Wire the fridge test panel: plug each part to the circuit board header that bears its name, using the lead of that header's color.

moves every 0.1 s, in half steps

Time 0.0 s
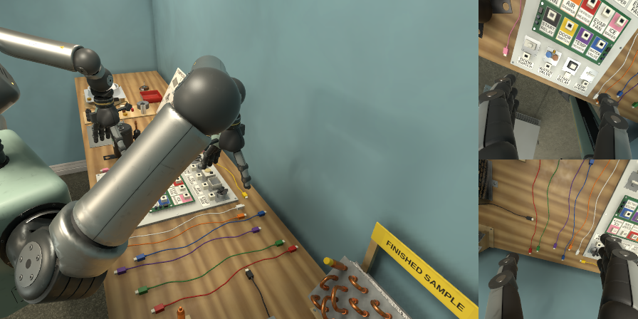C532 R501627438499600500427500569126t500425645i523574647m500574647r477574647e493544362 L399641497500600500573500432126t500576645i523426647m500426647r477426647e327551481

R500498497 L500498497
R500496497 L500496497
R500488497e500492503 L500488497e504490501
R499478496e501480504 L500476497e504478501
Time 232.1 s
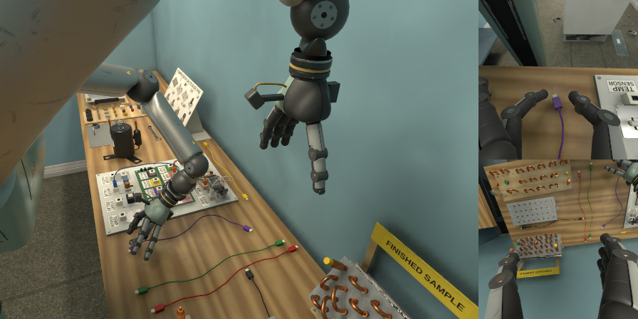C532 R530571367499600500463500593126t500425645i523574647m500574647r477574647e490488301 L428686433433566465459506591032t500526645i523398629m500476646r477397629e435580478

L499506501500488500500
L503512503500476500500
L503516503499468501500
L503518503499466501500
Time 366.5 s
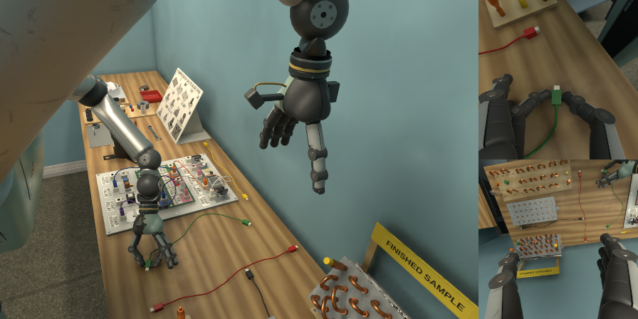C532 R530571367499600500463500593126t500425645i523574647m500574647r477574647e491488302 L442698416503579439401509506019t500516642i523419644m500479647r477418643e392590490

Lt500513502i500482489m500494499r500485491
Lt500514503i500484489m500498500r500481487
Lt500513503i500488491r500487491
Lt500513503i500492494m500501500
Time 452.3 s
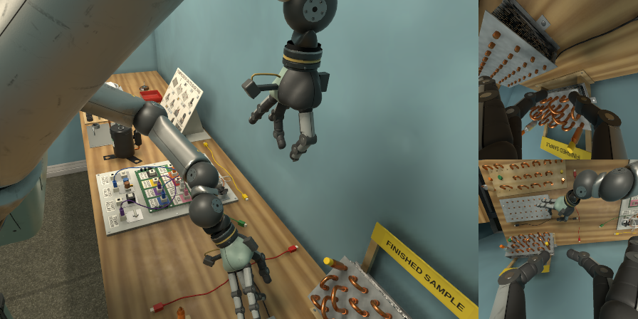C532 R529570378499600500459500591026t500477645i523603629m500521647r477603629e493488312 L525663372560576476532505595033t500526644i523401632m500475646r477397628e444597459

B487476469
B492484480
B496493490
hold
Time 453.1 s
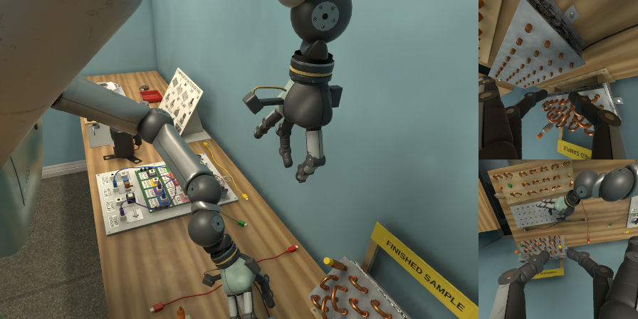C532 R529570362499600500465500594026t500477645i523603629m500521647r477603629e489488297 L525663356558576471538506592033t500526644i523401632m500475646r477397628e450597447

R497498494 L492496500503488506500t500501500i500496497r500501501
L485494510504474513500t500495499i500497498m500509498r500501502
L473492522503464520500t500500501i500497497m500501500r500501501
L464494534503458523500t500495499i500499499m500508498r500502502
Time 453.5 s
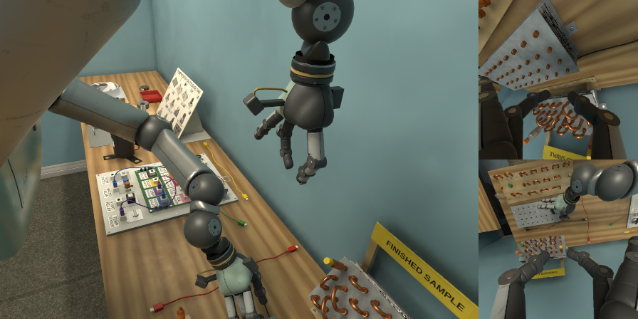C532 R529570361499600500465500594026t500477645i523603629m500521647r477603629e489488297 L521662359554583484518507598027t500524644i523400631m500479646r477398629e450600442

L453494546503452525500t500501501i500498498m500497501r500500501
L447496549499450527500i500496497e499526452
L448498545498454525500e539458488
L453498543498460523500i500498498e568396519
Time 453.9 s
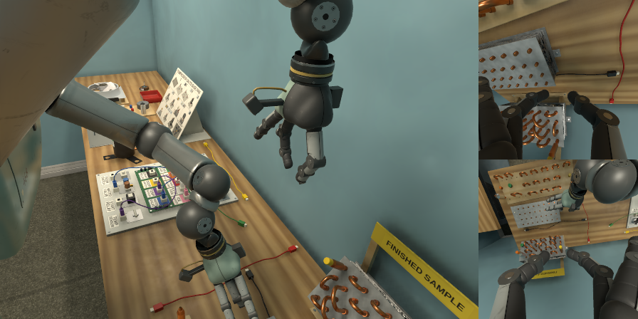C532 R529570361499600500465500594026t500477645i523603629m500521647r477603629e489488297 L511662368542591499484508598029t500525645i523397629m500477646r477398630e451602436

L456498552498460523500t500501500r500499499e563384530
L450502563495454526500m500499500e539404535
L444500569490450527500e516424544
L444500572488448527500e501436554
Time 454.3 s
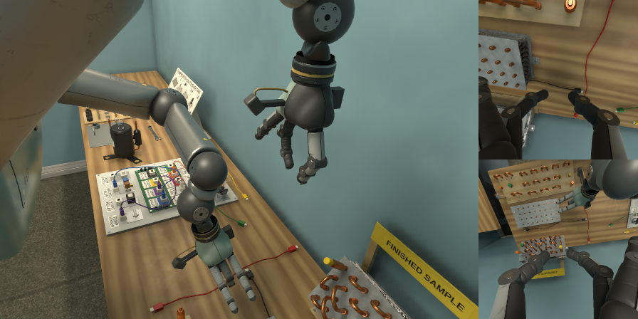C532 R529570361499600500465500594026t500477645i523603629m500521647r477603629e489488297 L501662382525597505450508586031t500525645i523397629m500476646r477398630e460582444

R493498502 L447502574483448526500e487442565
L454502576481446523500e476444574
L462502577479448522500e460462578
L469504578476448519500e440492581
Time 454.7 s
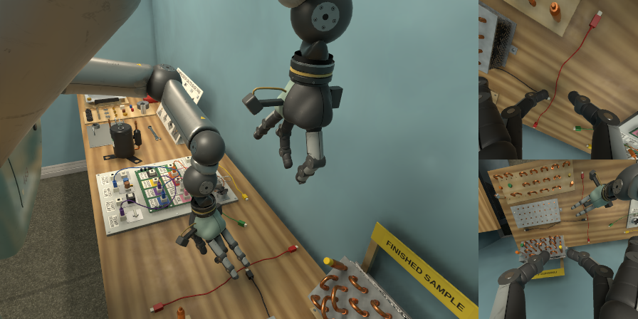C532 R529570361499600500465500594026t500477645i523603629m500521647r477603629e489488296 L492663396510599499423508563031t500525645i523397629m500476646r477398630e455571459

L474506578476448516500e428508580
L481506577475450512500e421510576
L487506577473450510500
L493506576473448507500
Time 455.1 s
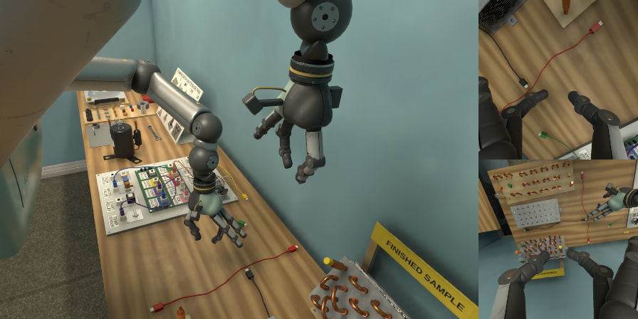C532 R529570361499600500465500594026t500477645i523603629m500521647r477603629e489488296 L488665415504598480403508522031t500525645i523397629m500476646r477398630e438572476

L500508578473448505500
L508512578472448500500
L515512576472448498500
L521512576472448495500
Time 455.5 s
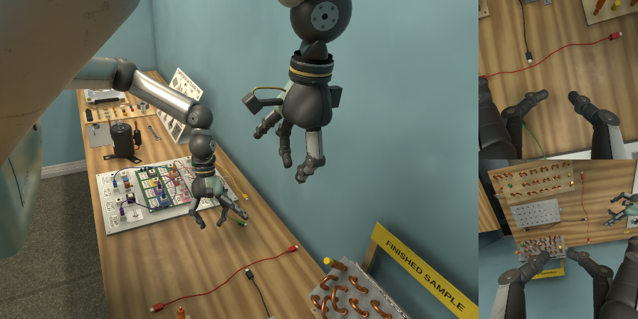C532 R529570361499600500465500594026t500477645i523603629m500521647r477603629e489488296 L490667431515592464402508481031t500525645i523397629m500476646r477398630e418575487

L525514572473448493500
L531518575473448490500e445510514
L536518572473448488500
L541520570476448485500
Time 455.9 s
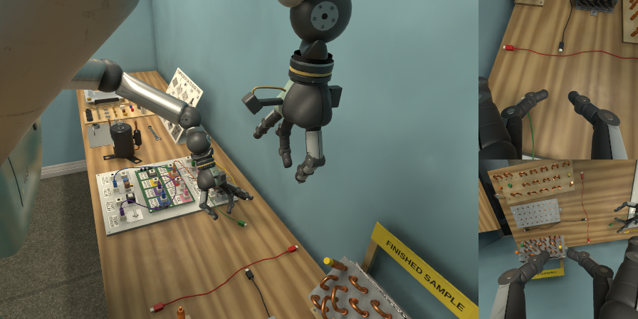C532 R529570362499600500465500594026t500477645i523603629m500521647r477603629e489488297 L498671448537582456418507444031t500525645i523397629m500476646r477398630e406577490

L542524566477448483500
L543528559480448480500
L540532553483452480500
L535534542487458482500
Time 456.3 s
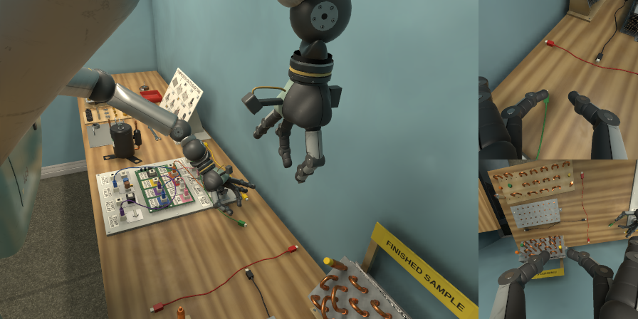C532 R529570362499600500465500594026t500477645i523603629m500521647r477603629e489488297 L507677460559571462441506419031t500525645i523397629m500476646r477398630e398585488

L527532529490466485500
L516528512496480490500
L507522504499490496500
L504514499
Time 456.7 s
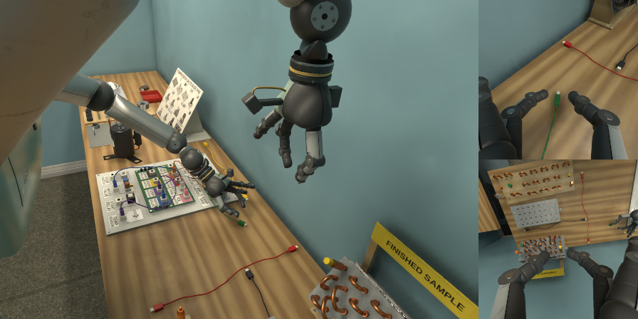C532 R529570362499600500465500594026t500477645i523603629m500521647r477603629e489488297 L511684465570564470456506410031t500525645i523397629m500476646r477398630e397591485

L501508499
L500504497501500499500
hold
hold
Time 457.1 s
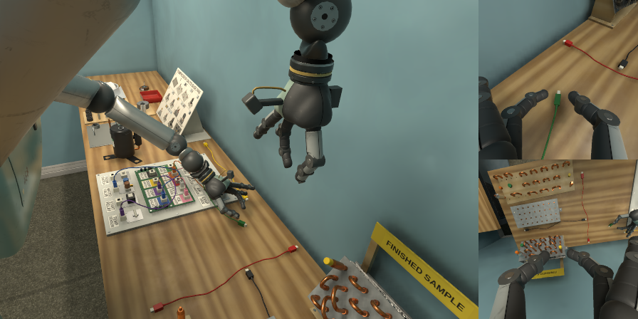C532 R529570362499600500465500594026t500477645i523603629m500521647r477603629e489488297 L511685465571564470457506410031t500525645i523397629m500476646r477398630e398593485

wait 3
L501496496
hold
hold
L499502499
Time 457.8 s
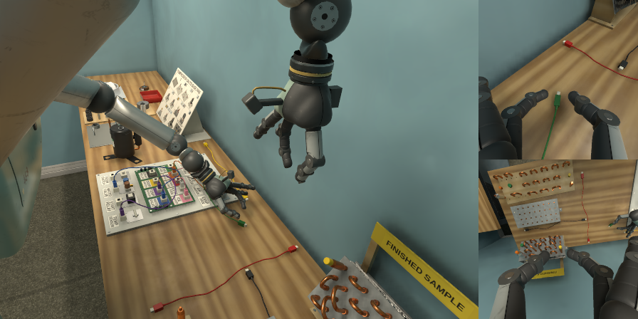C532 R529570362499600500465500594026t500477645i523603629m500521647r477603629e489488297 L512685465571564470456506410031t500525645i523397629m500476646r477398630e398593485

L500514500500502500500
L501530501500504500500
L503540500500506500500
L503542500500506500500e534518480
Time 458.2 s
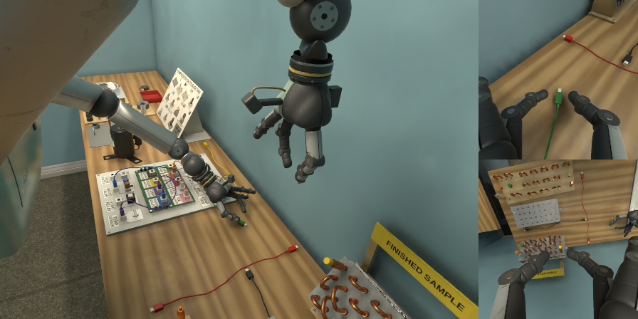C532 R529570362499600500465500594026t500477645i523603629m500521647r477603629e489488297 L512691465570564468454506411031t500525645i523397629m500476646r477398630e401596482

L501534499
L500526500
L496522499
L497514497
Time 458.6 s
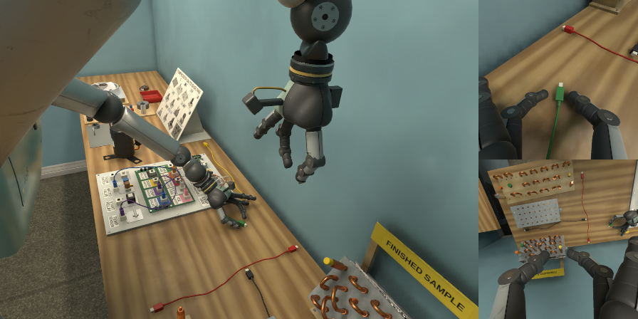C532 R529570362499600500465500594026t500477645i523603629m500521647r477603629e489488297 L512698466569564467453506412031t500525645i523397629m500476646r477398630e405599479

hold
L499504499
hold
hold
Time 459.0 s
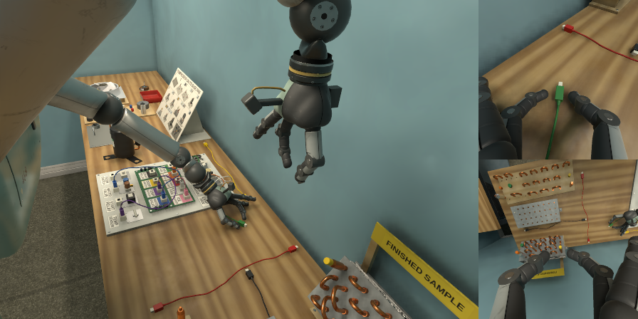C532 R529570361499600500465500594026t500477645i523603629m500521647r477603629e489488297 L512698466570564467453506412031t500525645i523397629m500476646r477398630e406599479

Lt500497500m500503500r500499499
Lt500493500m500507500
Lt500490500m500510500
Lt500496500m500502500
Lt500487496i500503503m500518493r500500499
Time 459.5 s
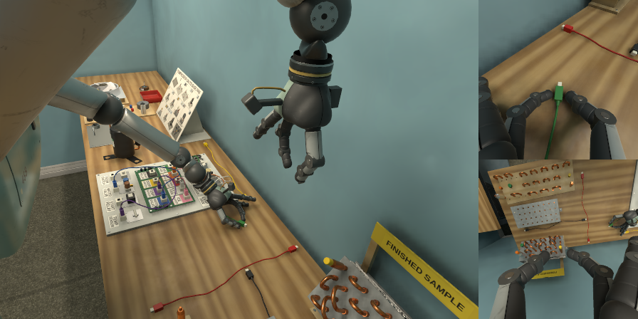C532 R529570361499600500465500594026t500477645i523603629m500521647r477603629e489488297 L512698465570564466452505412020t500521645i523397629m500483647r477399631e406599479

Lt500472486i500506505m500539476r500502502
Lt500460474i500506505m500551456r500505504
Lt500460471i500506505m500548454r500506505
Li500506505m500548454r500508506
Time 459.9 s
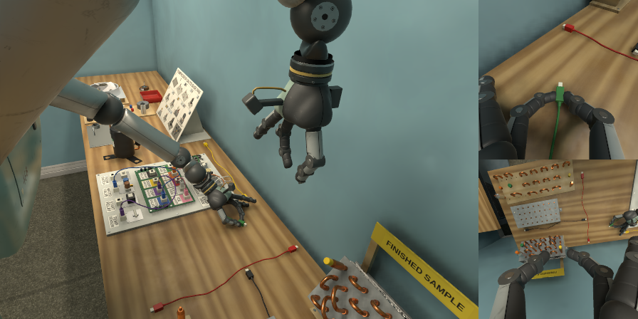C532 R529570361499600500465500594026t500477645i523603629m500521647r477603629e489488297 L513698466570564467453506412005t500515643i523403634m500492643r477401633e406599478

Lt500461472i500506505r500507505
Lt500462473i500507505r500507505
Li500504503
hold
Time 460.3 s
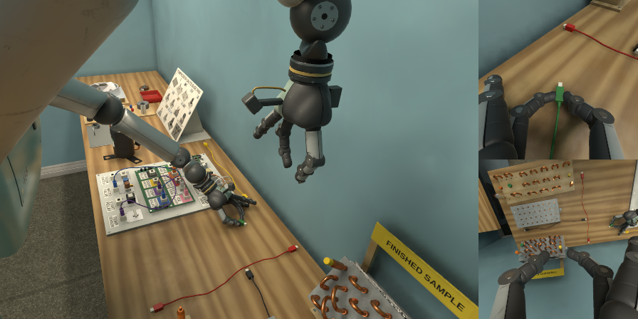C532 R529570362499600500465500594026t500477645i523603629m500521647r477603629e489488297 L513698466570564468453507412005t500514642i523410639m500491643r477404635e405599479

Li500501501r500507505
hold
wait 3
L497472494
L497440494
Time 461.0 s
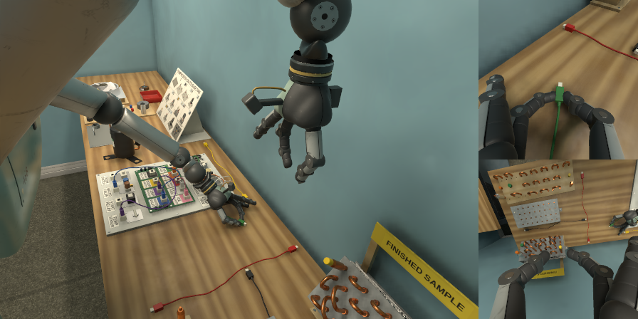C532 R529570362499600500465500594026t500477645i523603629m500521647r477603629e489488297 L512698466570564468453508412005t500514642i523411640m500491643r477405636e404598480

L499412499t500464475m500547457r500507504
L497402497499502501500t500468480i500502501m500543466r500507504
L497398497t500472484i500504503m500538473r500507504e479446533
L499402496t500477489i500504503m500532481r500507504e483448529
